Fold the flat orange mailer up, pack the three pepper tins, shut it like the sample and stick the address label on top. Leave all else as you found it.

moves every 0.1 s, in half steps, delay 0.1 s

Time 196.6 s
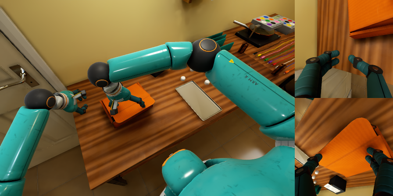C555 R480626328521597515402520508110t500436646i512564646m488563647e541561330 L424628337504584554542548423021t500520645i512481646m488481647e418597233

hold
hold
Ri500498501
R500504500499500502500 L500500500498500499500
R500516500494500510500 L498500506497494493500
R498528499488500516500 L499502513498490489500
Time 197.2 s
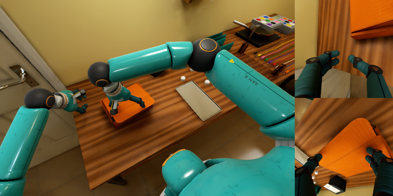C555 R480626327519597514402518508110t500436646i512563647m488563647e543562332 L424628337505584554543547423021t500520645i512481646m488481647e419597234

R498532499486502517500 L501502517496488488500
R498532499485502519500 L498502518495486485500
R500536500487500520500i500501499 L498502522494482480500
R503540499488500519500 L498504529490478475500
R504536500484500521500i500502499 L502504534490476475500
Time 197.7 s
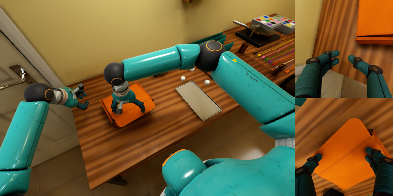C555 R480635327502600502400501508110t500435645i512562647m488563647e553570339 L423629343511585551560535428021t500520645i512481646m488481647e422596242

R506528502481500526500i500501500 L505504534490476475500
R508520503484500525500 L507504526492480479500
R509518501486500522500t500502500 L510504521495484485500
R507518500485500519500m500499500 L510506518495486490500
R506520502485502519500e545524515 L511506519495488490500
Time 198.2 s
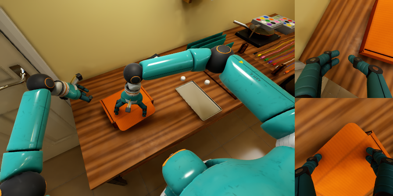C555 R481639326481597487402482508112t500435645i512563647m488565647e567577345 L426630350519586548578517439021t500520645i512481646m488481647e428595251

R508520503487500520500t500503501 L515506521494486487500
R509518501487500520500m500496500 L522506521494486487500
R509516501484500521500m500495501 L527506522495486490500
R510516504484500521500t500503501m500494501 L528508523495486490500
R508518505486500522500m500494501 L530508524495486490500
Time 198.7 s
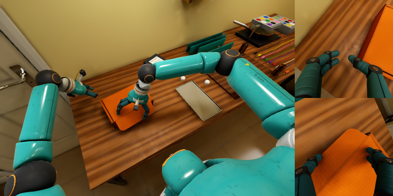C555 R482642326464590475407466512111t500436645i512563647m488566646e579584347 L431632355523586545586504449021t500520645i512481646m488481647e433595257

R508518505486500522500t500502501m500494502 L534510524492486490500
R510518506486500522500t500501501m500494502 L537512524492486490500
R508514505487500520500m500494502 L539512528493484488500
R505510503492500512500 L551514535491480485500
Rm500493501 L567518543489474481500
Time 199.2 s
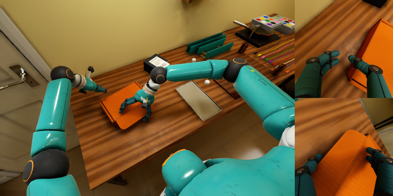C555 R484645327448578465415451518110t500437646i512563647m488565646e589593347 L441635362526586543592491462021t500520645i512481646m488481647e441594265

L574522547487472480500
Rt500499500 L570522540487472482500
Rm500493502 L562522518490478486500
L549522498495486490500
L526516493
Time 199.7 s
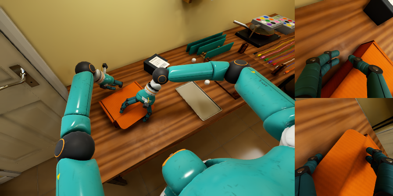C555 R484645327447577465415450518110t500436646i512563647m488563646e589593347 L460640371531586540595473486021t500519645i512481646m488481647e452595273

Lt500503501
R501504503t500501500 Lt500505502
L505508496497502501500t500506503
Rt500502500 Lt500507503
L504508498t500508503
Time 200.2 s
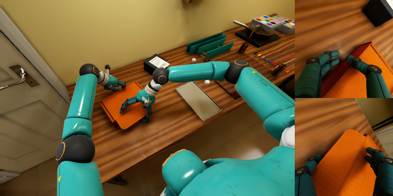C555 R484645326447577465416450518111t500435646i512563647m488563647e590593347 L461640370531586541595471488018t500516644i512481646m488481647e452595273

Lt500509503
Lt500509503
Lt500509502
R500500507495498504500 Lt500510502
R500492514488496519500m500494501
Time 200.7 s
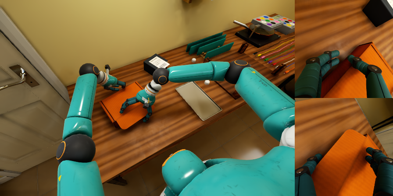C555 R484645326445575463416449519110t500436645i512563647m488562647e591594347 L461641370531586540595471488021t500519645i512481646m488481647e453595273

R499482521489494521500 Lt500509502
R493470522499492513500
R484460518511490502500m500499500
R478456517517488496500t500504501m500501500e466458509
R478456517518488497500m500502500e464456508
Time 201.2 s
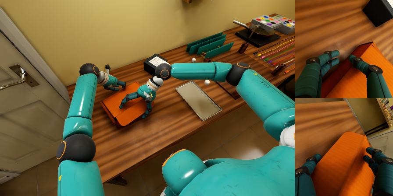C555 R482637330441571461420442514110t500434645i512563647m488559647e591594347 L461641371531586540595471488022t500521646i512481646m488481647e453595273

R480456516518490497500t500505501m500503500
R481460514519494496500
R479468515523498493500m500503499
R476480515524498489500 L504506498t500505501
R473492516524496485500t500503501 Lt500504501
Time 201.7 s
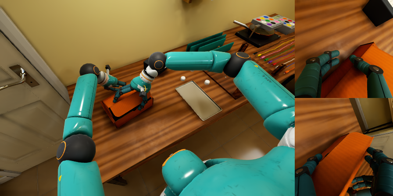C555 R478628334446580472417444501111t500436645i512567646m488562647e584583348 L461641370531586540595471488025t500523646i512481646m488481647e453595273

R477498514520496484500i500496501
Ri500492502 Lt500503501
R494502501506496494500i500489503
Ri500488503 Lt500501500
Ri500487503
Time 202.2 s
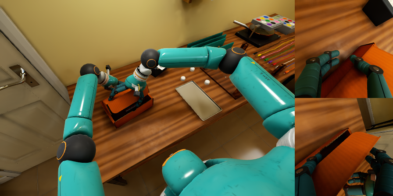C555 R475628336451584479414449496114t500436645i512570644m488563647e578580348 L462641370531586540595471488025t500523646i512481646m488481647e453596273

R497504501i500486504 Lt500501500
R496506502505494492500i500485504 Lt500501500
R493508503509490487500i500484504 Lt500500501
R492510505512486481500i500483504 Lt500500501
R492510505513486480500t500503501i500484504 Lt500500501
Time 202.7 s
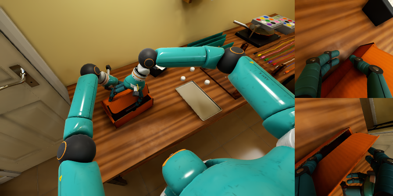C555 R474629336456588480412454491110t500436646i512564646m488563646e574579347 L462641370531586540595471487023t500521646i512481646m488481647e453596273

R493510503517490477500 Lt500500499
R493514500521498475500 Lt500500499
R496514495522504476500
R501516491521506478500i500493501 Lt500501500
R506516487516512479500i500494501
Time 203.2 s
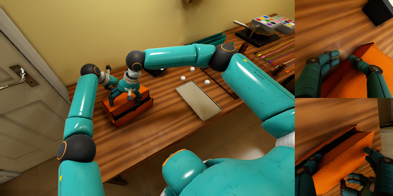C555 R474632335472596494405471485107t500436646i512558648m488563646e565573344 L462641370531586540595471487022t500520645i512481646m488481647e453596273

R510516488511520479500i500496501e470478488
R514518490505522482500e476484489 L492486505500500500500
R514520493497520486500i500497500 L479462515502496501500
R514522493492514490500t500499500i500498500 L459444505503500507500
R512528493492508495500t500498499i500499500 L437448472505512515500t500499500e448480474
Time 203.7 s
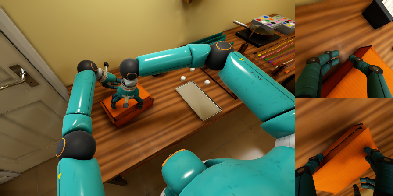C555 R477636333483599498401483502106t500438646i512560647m488563646e561572343 L457634372530586541596473488023t500521645i512481646m488481647e453590274

R506528494494502494500 L422454448507520519500e418496450
R500526496498498492500t500498499i500498500 L417460437507524519500
R498522496500498493500t500499500i500498500 L440472452505518515500
R498510499i500499500 L473486478
Ri500501500 L498500496499504502500
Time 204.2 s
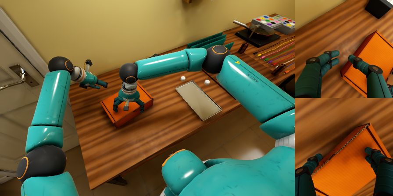C555 R478641332487599496401487503109t500436645i512560647m488563646e560574342 L441625360523588542595488473022t500520645i512481646m488481647e437590263

Ri500501500
Ri500501500m500499501 L499500502500500500500
Ri500502500
Rt500501500i500499500m500497501 Lt500502500i500499500m500499500
R498490499t500510500i500491500m500489501 L496498491502504501500t500503500i500497500m500497500
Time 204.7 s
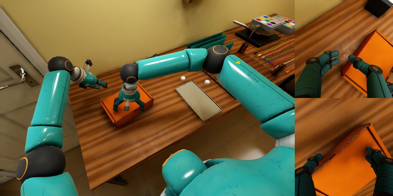C555 R478641332486599496401486503109t500436646i512561647m488564646e560574342 L441625360523588541595488472022t500520645i512481646m488481647e437590263

R498464499t500512500i500489500m500487501 L496494473502512504500
R513438513500504500500t500510500i500489500m500488500 L494486446505526510500t500502500
R540430535500512504500t500506500i500489500m500489500 L493478422507538514500
R563432557497522508500t500504500i500489500m500489500 L493476403508548517500
R576440570495526511500t500505500i500489500m500488500e598468522 L493474396509552520500
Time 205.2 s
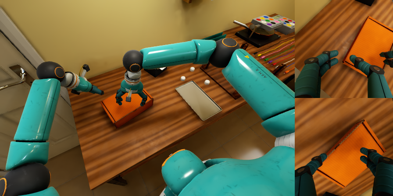C555 R485626339483599497402484511079t500449646i512545647m488546647e569568346 L440621344524588540585500447028t500523645i512478646m488478647e426593249

R574450581499532516500t500507500i500488500m500489500 L491472392509554520500
R566456590506536520500t500509500i500488500m500488500 L491470392509556520500
R543472596514542526500t500509500i500488500m500488500 L493480417507542514500
R514490601526548533500t500509500i500488500m500488500 L498492463
R493504604533552538500t500512500i500489500m500488500
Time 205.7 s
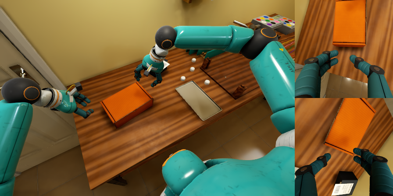C555 R498617363464592516418460541050t500461646i512527647m488529647e594564348 L438615321525589537559516421028t500523645i512478646m488478647e417593231

R485510605535554539500t500512500i500494500m500494500 L499502502498502499500
R480510601537552538500t500512500i500496500m500495500
R478512598537550538500t500502499i500497499m500497499 L500500500
R484508570528538530500t500507498i500493498m500492498
R491504532t500505500i500499500m500499500
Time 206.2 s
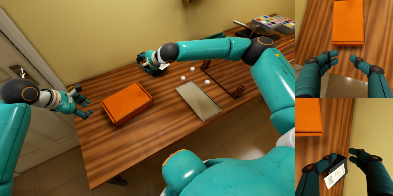C555 R494619390454566559459425552028t500474645i512519646m488519646e595573349 L438615321526590536558516420028t500523645i512478646m488478647e417593232

Rt500504500
R500500500t500500501i500501500m500501500
Rt500501500i500502500m500501500
Rm500501500
hold
R500504500t500501500
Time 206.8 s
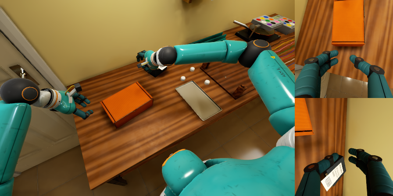C555 R493618391454564561461423551024t500478645i512520646m488519646e595574349 L438615321526590536558516420028t500523645i512478646m488478647e417593232

L500502500
hold
hold
R503500499
R519502500502500501500e520492498
R540502500502498504500
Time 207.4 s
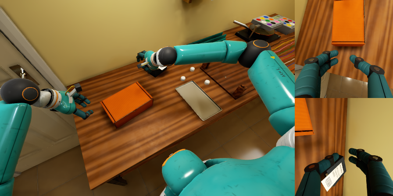C555 R494619390454564561461423551024t500479645i512520646m488520646e596573349 L438616321526590536558516420028t500523645i512478646m488478647e417593232

R573504501506494506500
R600508502507492507500 L500500500
R619508503507490507500
R622506502507490507500
R624508503509490508500e618472442
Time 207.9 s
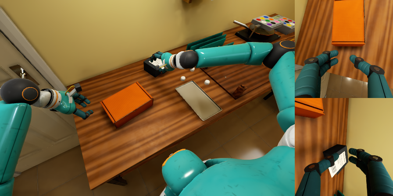C555 R518620391446558562463418544024t500479645i512520646m488520646e625571341 L438615321526589536558516420028t500523645i512478646m488478647e417593232

R617512506509490508500
R590526522507492507500
R551540539506494506500
R504550550503496502500
R469546549
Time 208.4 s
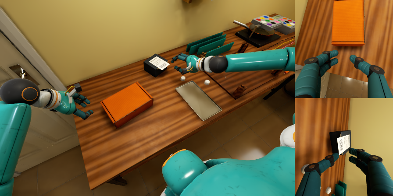C555 R541627396438550561465413536024t500479645i512520646m488520646e639571333 L438615321526589536558516420028t500523645i512478646m488478647e417593232

R469530530
R486510510
hold
hold
R500500500
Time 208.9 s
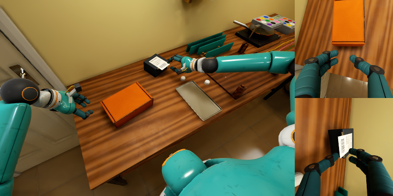C555 R536632402438550561465413535024t500479645i512520646m488520646e635575336 L438615321526590536558516420028t500523645i512478646m488478647e417593232

hold
hold
R500498500
hold
hold
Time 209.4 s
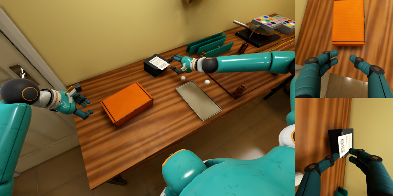C555 R536631402438550561465413535024t500479645i512520646m488520646e635575336 L438616321526590536558516420028t500523645i512478646m488478647e417593232

hold
R484508506500498500500
R469516511
R473530509500498500500
R486540507
R485532516
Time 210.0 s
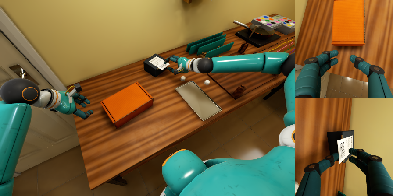C555 R531636404438550560464413535024t500479645i512520646m488520646e630580339 L438616321526590536558516420028t500523645i512478646m488478647e417593232

R475518524
R478506519
hold
R500500500
hold
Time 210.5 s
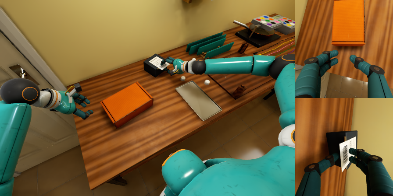C555 R527640407437550560464413535024t500479645i512520646m488520646e626583341 L438616321526590536558516420028t500523645i512478646m488478647e417593232

hold
hold
R500498500t500504500i500496500m500496500
hold
Rt500504500i500496500m500495500
R500502500t500504500i500496500m500495500
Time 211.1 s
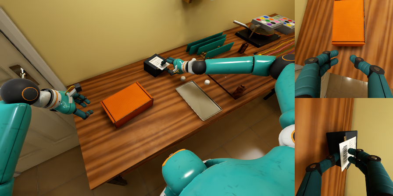C555 R527640407437550560464413535017t500483645i512517646m488516646e626583341 L438616321526590536558516420028t500523645i512478646m488478647e417593232

R500500500t500504500i500496500m500495500
Rt500504500i500496500m500495500e499492502
Rt500504500i500495500m500495500
R500502500t500504500i500495500m500495500
R500500500t500504500i500495500m500495500
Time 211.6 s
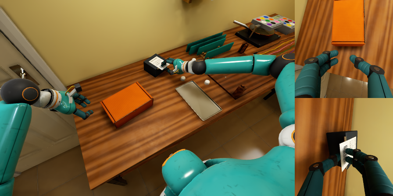C555 R527640407437550560464413535004t500489645i512510646m488509647e626582341 L438616321526590536558516420028t500523645i512478646m488478647e417593232

R500498500t500504500i500495500m500495500
R500500500t500499500i500495500m500500499
R500500500t500503499i500498499m500497498
R503490499t500507496i500496497m500494497
R506472494t500512495i500494497m500492497
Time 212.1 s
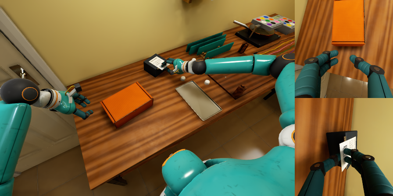C555 R527639407437550560464413535000t500490645i512507646m488507646e626581341 L438616321526590536558516420028t500523645i512478646m488478647e417593232

R514456485i500493497m500492497
R524446477m500492497
R525440476t500507497i500493497
R527442472t500506498m500494498
R538442463t500504499i500495498m500496499
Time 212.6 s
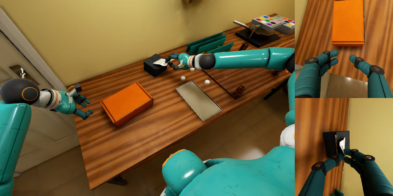C555 R533625402438550560464413535000t500493644i512507646m488505646e634571337 L438616321526590536558516420028t500523645i512478646m488478647e417593232

R544444450500496500500t500504498
R518452435500480500500
R483464430500466500500t500506497i500494497m500495497
R459482441500462500500t500505498i500495498m500496498
R449494458500462500500e479474510
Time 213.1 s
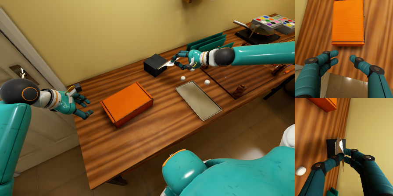C555 R534614385427550547458413527000t500493645i512506646m488505646e642561330 L438615321526589536558516420028t500523645i512478646m488478647e417593232

R444500464498464499500
R453498470500470500500
R468500480500480500500
R475500487501484498500
R476500485501484498500e489508510
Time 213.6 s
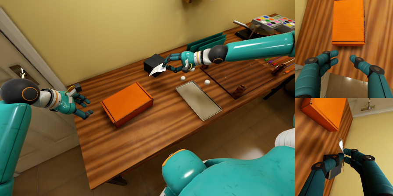C555 R523613378418550528452413516000t500493645i512506646m488505646e633554334 L438616321526590536558516420028t500523645i512478646m488478647e417593232

R475500484500484500500e492526512
R475500484499484502500e498532511
R476502482500484500500
R460500474500474500500
R433498460500458500500
